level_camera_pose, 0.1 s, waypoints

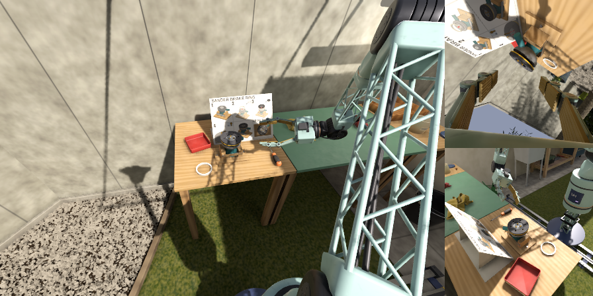R 220 573 754, -95 24 20, -5 52 -85, 106. Base. Camera 778, 0 67 74, 100 0 0
R555643438405524520495552415106 B500500500

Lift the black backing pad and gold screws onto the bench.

R550641438405531500521562424144
